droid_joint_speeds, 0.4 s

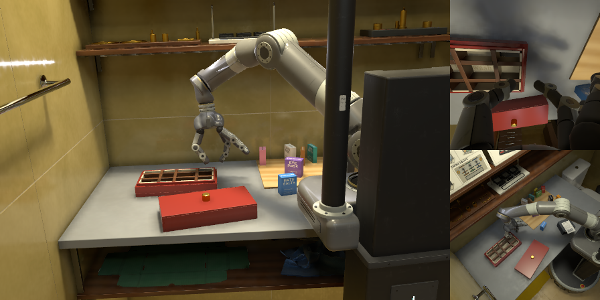R joints -40 47 -9 69 -17 89 99, 572 370 113, -17 -7 -98, -9 -99 9, 35, tips 0 -30 176, 30 124 157, 0 28 178, -30 124 158. Torso joints 720. Camera -865 492 606, 95 -11 -31, -13 -99 -4

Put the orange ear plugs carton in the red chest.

[0.19, -0.47, -0.04, 0.82, 0.09, -0.60, 0.01, 0.77, 0.000, 0.000, 0.000, 0.000, 0.000, 0.000, 0.000, 0.000, 0.000, 0.000, 0.000, 0.000, 0.004]
